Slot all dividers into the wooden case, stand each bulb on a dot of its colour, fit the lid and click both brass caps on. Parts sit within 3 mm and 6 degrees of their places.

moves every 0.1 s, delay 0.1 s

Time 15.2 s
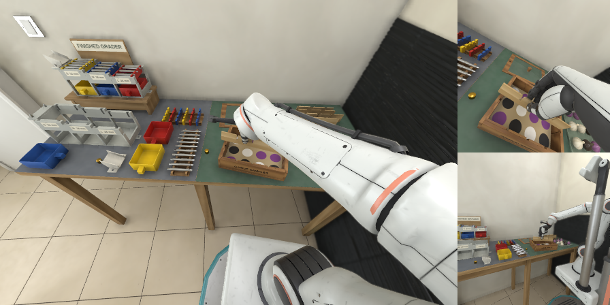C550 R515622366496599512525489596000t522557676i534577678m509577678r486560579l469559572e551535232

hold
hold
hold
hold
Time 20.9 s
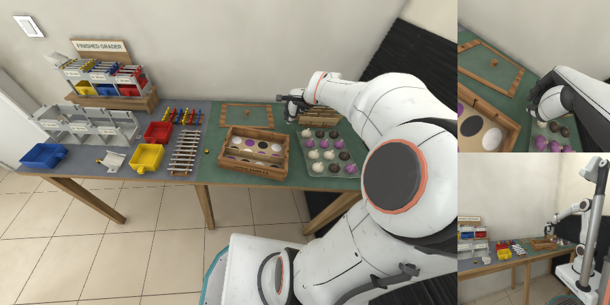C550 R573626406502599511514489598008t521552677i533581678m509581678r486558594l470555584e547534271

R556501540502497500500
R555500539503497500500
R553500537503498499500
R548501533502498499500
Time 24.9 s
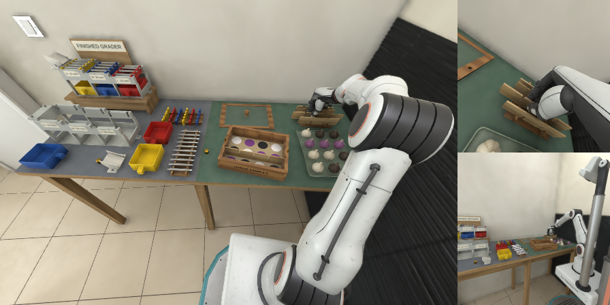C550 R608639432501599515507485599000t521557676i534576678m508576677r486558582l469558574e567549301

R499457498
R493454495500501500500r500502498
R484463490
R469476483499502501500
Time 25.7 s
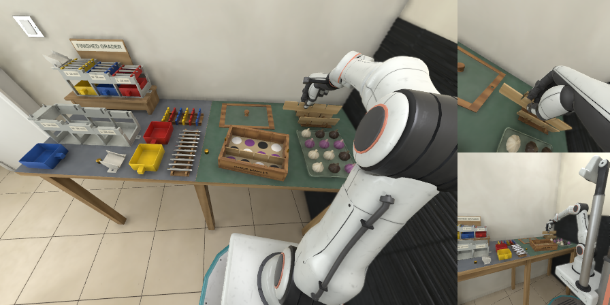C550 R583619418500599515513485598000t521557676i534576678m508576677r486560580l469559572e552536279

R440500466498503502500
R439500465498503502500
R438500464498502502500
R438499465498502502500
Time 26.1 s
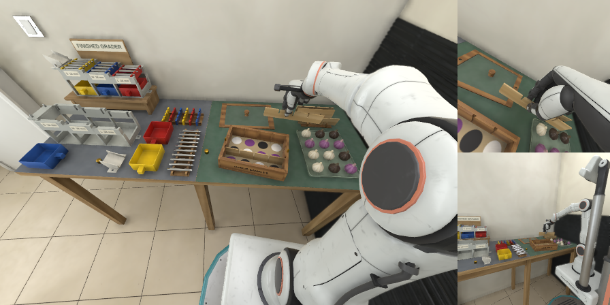C550 R557619403499599514518487597000t521557676i534576678m508576677r486560580l469559572e544532262

R440500466498503502500
R441500467498503503500
R443500468498502503500
R451500472498502502500
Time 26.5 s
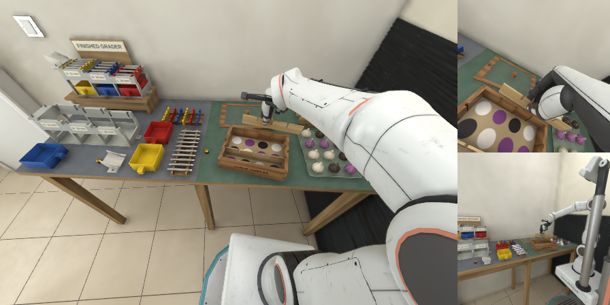C550 R532619388497599513523488597000t521557676i534576678m508576677r486560580l469559572e544532247

R462502478
R476507486498501502500
R488511493
R496508498
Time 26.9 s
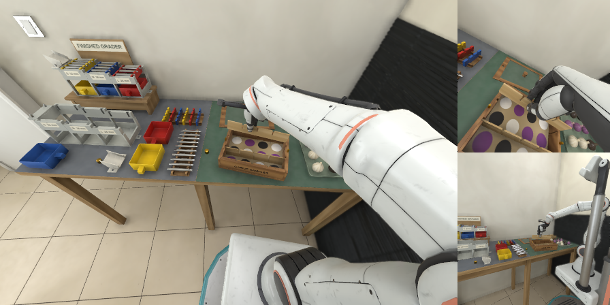C550 R520621382496599512525489596000t521557676i534576678m508576677r486560580l469559572e545532245

hold
hold
hold
hold
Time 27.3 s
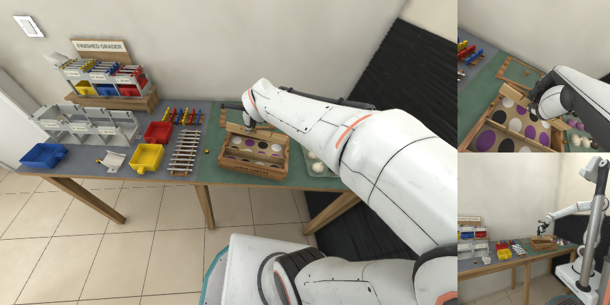C550 R520622381496599511525490596000t521557676i534576678m508576677r486560580l469559572e545532245

hold
R501500500
hold
R501500500
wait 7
R504500499500499499500
R507501499499499499500
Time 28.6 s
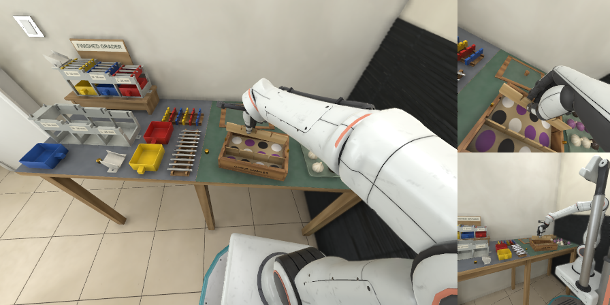C550 R521623382496599511524490597000t521557676i534576678m508576677r486560580l469559572e545532245

R507503499499499500500
R505505499
R503507499
R501508499t504527489i497486494m500489495r499501499l500501500
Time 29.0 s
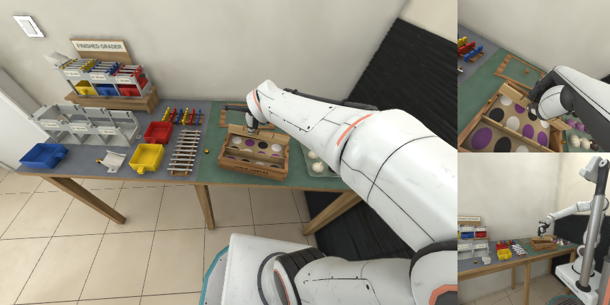C550 R523625381496599510523491597000t521557676i534576678m508576677r486560580l469559572e545532246

R500509499
R500509499
R501507500500500499500
R502504500499500498500
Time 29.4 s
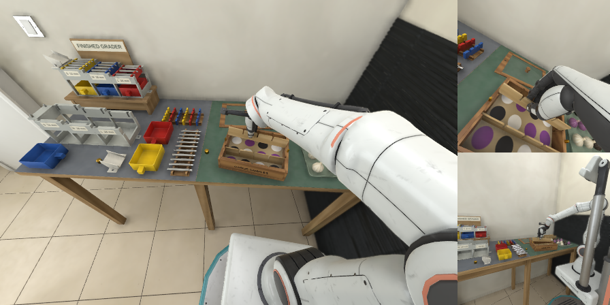C550 R523629381497599510523491597000t522557676i534576678m509576677r485561579l468560572e544532247

R500505500499500496500
R498508500499500495500
R498510500499500496500
R499511500
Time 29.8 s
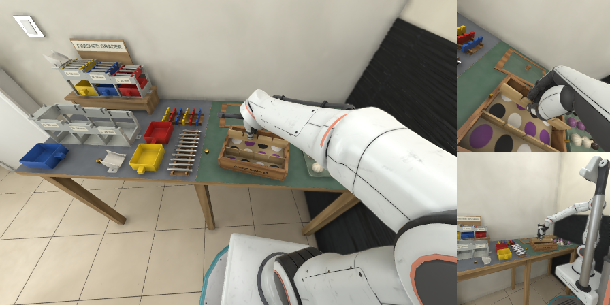C550 R522632381503600508523491597000t522557676i534576678m510576677r485561579l468560572e544532250

R500517499
R500521499
R500520499
R500514499
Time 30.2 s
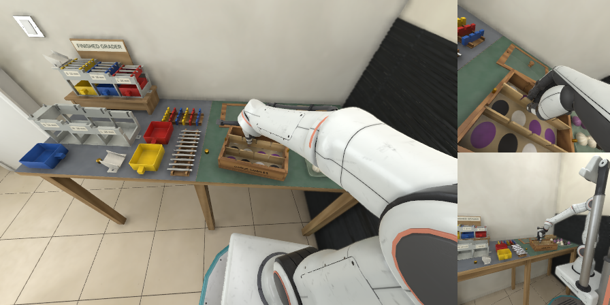C550 R522640381503600508523491597000t522557676i534576678m510576678r485561579l468560572e543532254

R500507499
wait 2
Rt503520493i497489496m499491496
Rt501507498i499496499m500497499
Rt500499500i500501500m500501500
Rt500499500i500501500m500501500
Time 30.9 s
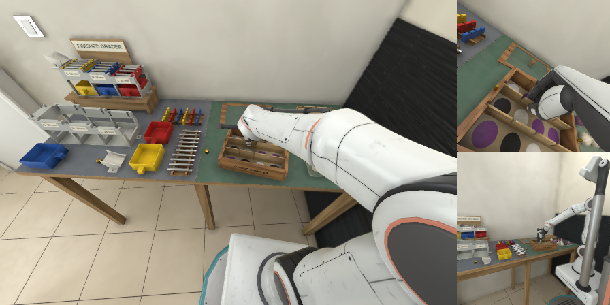C550 R522642381503600508523491597000t522556677i534577678m510577678r485561579l468560572e543532255

Rt500498500i500502500m500502500
Rt500498500i500502500m500502500
Rt500498499i500503499m500503499
Ri500502500r500500501l500500501
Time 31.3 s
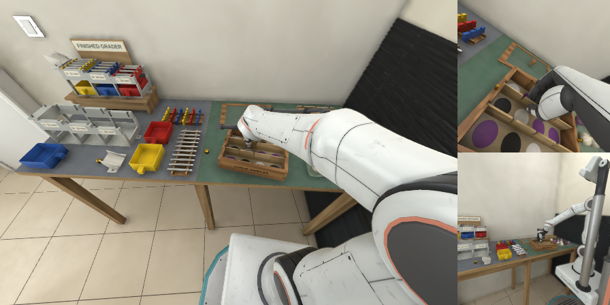C550 R522642381503600508523491597005t521554677i534580678m510580678r485561579l468560572e543532255

Rt500499500r500499502l500499502
Rr500497509l501498504
R500498500t500499501m499500501r500498506l502497508
R500492500r501496506l501498505
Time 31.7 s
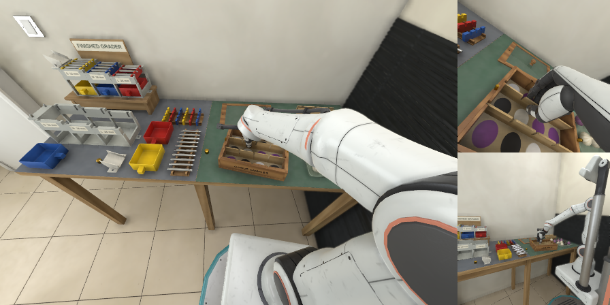C550 R522642381503600508523491597008t521552676i534581678m510582677r485558585l469558575e543532255

R501484500i499500500r500499507l502497505
R502472500l501498504
R504464502
R513468508500499500500l500500502
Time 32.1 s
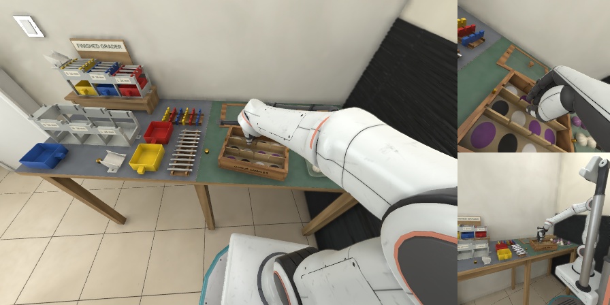C550 R522634381503600509523491597008t521552677i533581678m509582678r486557593l470555583e544532250

R524480516r500500501l500501502
R539491525500498500500
R549498532501498500500
R556500537502498500500
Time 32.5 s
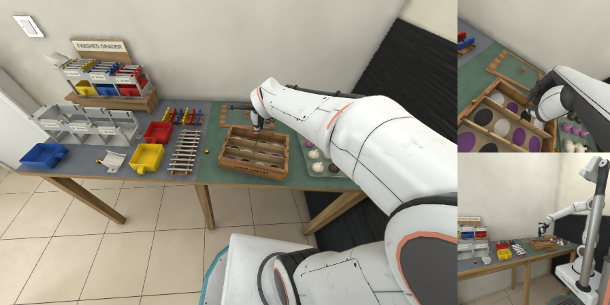C550 R535626390503600508520491598008t521552677i533581678m509581678r486557594l469555585e543532256

R558500538502498500500
R559500538502498499500
R559500538502498499500
R559500538503498499500
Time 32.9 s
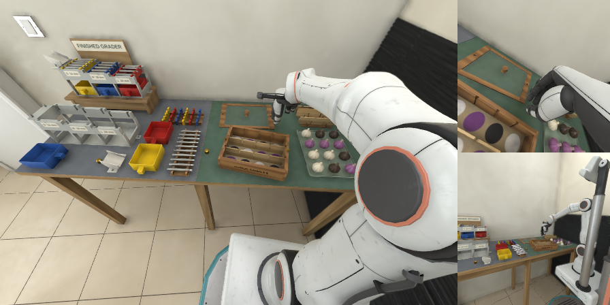C550 R559626407502600509517491598008t521552677i533581678m509581678r486557594l469556585e546534272

R558500538503498499500
R557500537502498499500
R559500538502498499500
R557500537503498500500
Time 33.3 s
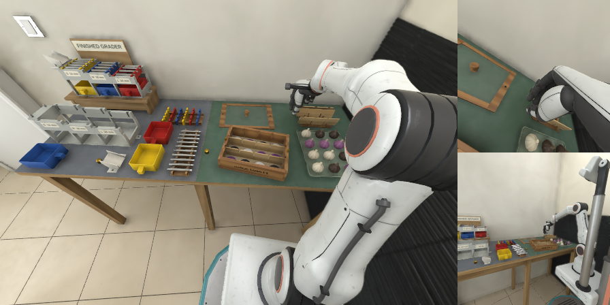C550 R584626424501599511513489599008t521552677i533581678m509581678r486557594l469556585e555541291

R557500537503498500500
R554500536503498499500
R549501533503498499500
R539504526
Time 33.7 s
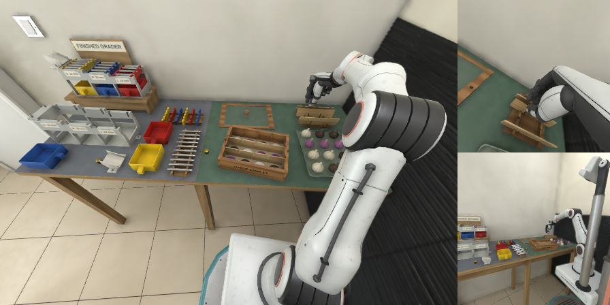C550 R607627440501599513509487599008t521552677i533581678m509581678r486557594l469556585e568555307

R527508518
R513512509502500499500
R503514503
R499509500
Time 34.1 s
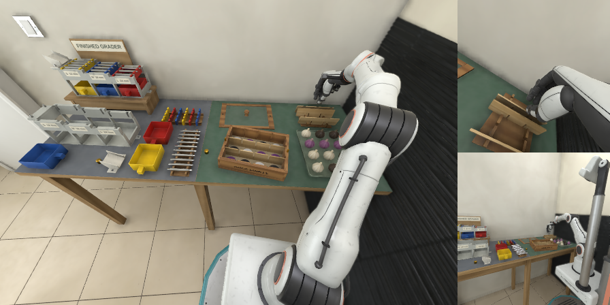C551 R617631447501599514507486599008t521552677i533581678m509581678r486557594l469556585e573562313

hold
hold
hold
hold
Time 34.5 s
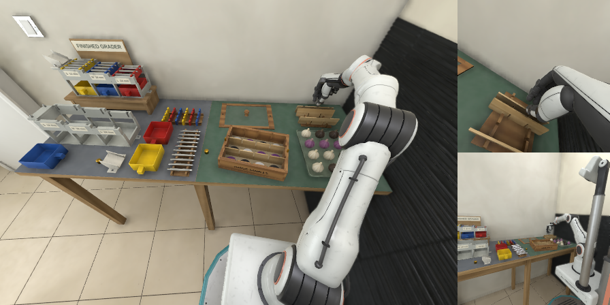C550 R617632447501599515508485599008t521552677i533581678m509581678r486557594l469556585e573562313

R499499499
R498499499
hold
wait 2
R500504497
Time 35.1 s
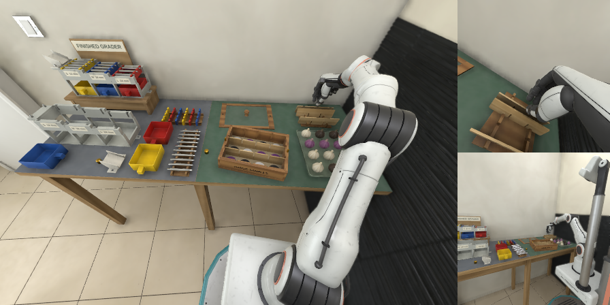C550 R617632447501599515508485599008t521552677i533581678m509581678r486557594l469556585e573562312

R500510496
R500513497
R499512498
R499511499
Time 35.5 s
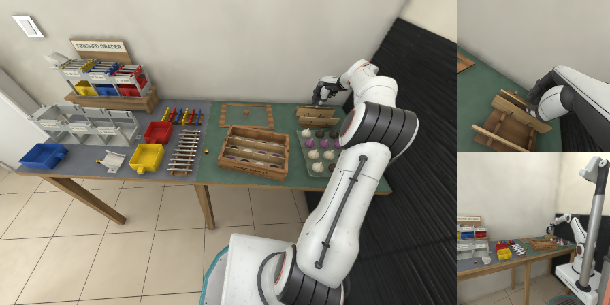C550 R617637447501599515508485599008t521552677i533581678m509581678r486557594l469556585e573562312

R500511500
R500510501
R500507501
R499504501
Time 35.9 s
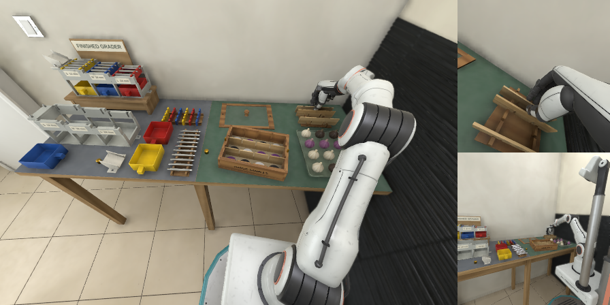C550 R617642447501599515508485599007t521553677i533581678m509581678r486557594l469556585e573563314

Rt500498500
Rt500497500
R500499498t500501500i500497500m500497500
Rt500503501i500494500m500495500
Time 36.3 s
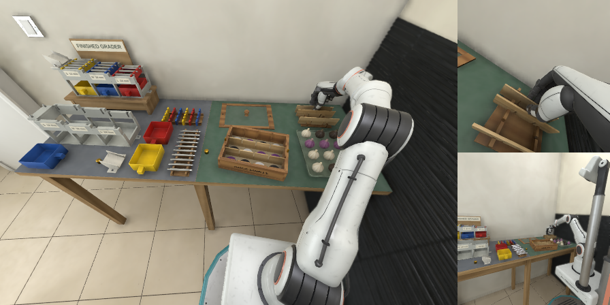C551 R617642447501599515508485599007t521553676i533581678m509581678r486557594l469556585e573563314

Rm500494500
Rt500504500i500494499m500494499
Rt501510496i499495498m500496497r500500498l501500498
Rt502520492i498492496m499493495r500500496l501500496
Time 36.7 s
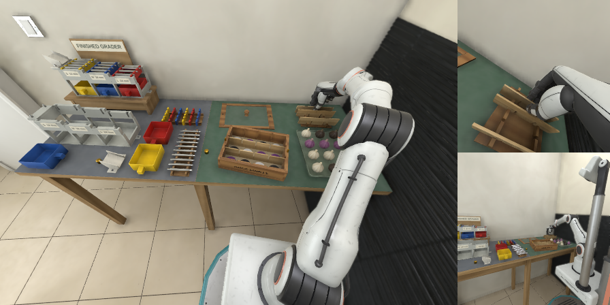C550 R617643447501599515508485599001t521554678i534576678m509576679r486557594l469556585e573563314

Rt503529488i497488495m499489494r500500496
Rt503527489r500500496l501501496
Ri497487495r500500496l501501496
Rm499488494r500501496
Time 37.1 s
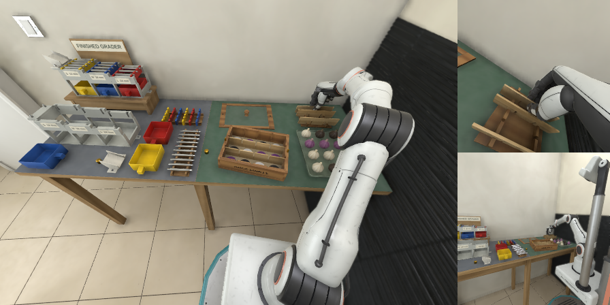C550 R617643447501599515508485599000t521557676i534576678m509576677r486557589l470556580e573563314

Rr500501496l500501497
Rr500501496l500501497
hold
Rr500501496l500501497
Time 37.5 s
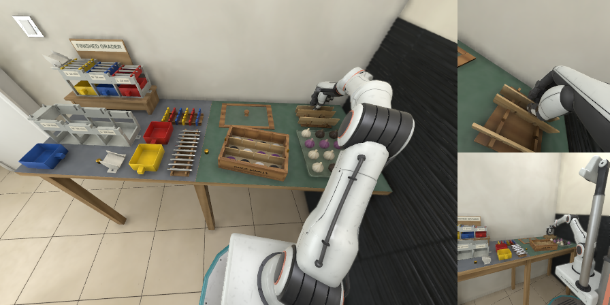C550 R617643447501599515508485599000t521557676i533576678m509576677r486558584l470558576e573563314

R500498500
hold
R500499499r499502498l500501499
hold
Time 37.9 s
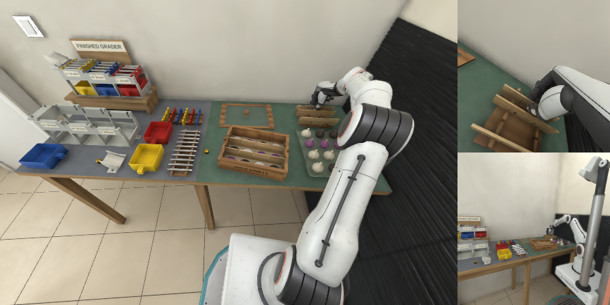C550 R617642447501599515508485599000t521557676i533576678m509576677r486558581l469559573e573563314

hold
R500492499
R500484499
R500471499
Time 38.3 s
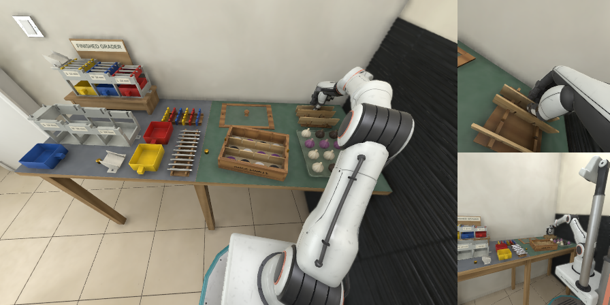C551 R617641447501599515508485599000t521557676i533576678m509576677r486560580l469560573e573563313

R499461499
R496456496500499500500
R490460492500497499500
R479472485500493499500
